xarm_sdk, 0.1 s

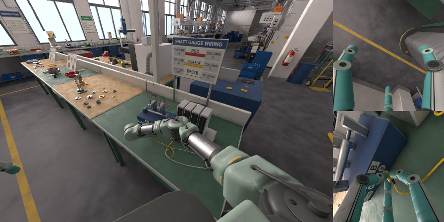R 672 -181 49, 47 -62 -63, -38 50 -77, 9, tips 0 -10 144, 11 5 146, -14 6 146. L 399 356 358, 0 0 -100, 0 -100 0, 142, tips 0 82 147, 71 -41 147, -71 -41 147. Base. Head -24 37. Camera 106 -33 656, 73 -33 -60, -41 -91 0
right.set_servo_cartesian([672.5, -181.1, 48.9, -129.3, -0.1, -142.8])
right.set_gripper_position(55)
right.move_thumb(0.0, -9.6, 144.1)
right.move_index(11.5, 4.9, 146.0)
right.move_middle(-14.4, 6.1, 146.0)
left.set_servo_cartesian([399.2, 355.8, 358.1, 180.0, 0.1, 0.0])
left.set_gripper_position(850)
left.move_thumb(0.0, 82.0, 146.6)
left.move_index(71.1, -41.0, 146.5)
left.move_middle(-71.1, -41.0, 146.5)
base.move(0.0, 0.0, 0.0)
head.move(-24.3, 36.6)

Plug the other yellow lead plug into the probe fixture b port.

right.set_servo_cartesian([673.4, -183.1, 49.2, -129.3, -0.1, -142.8])
right.set_gripper_position(0)
right.move_thumb(0.0, -8.7, 143.3)
right.move_index(3.0, 4.8, 142.5)
right.move_middle(-6.6, 4.1, 142.5)
left.set_servo_cartesian([399.2, 355.9, 358.0, 180.0, 0.1, 0.0])
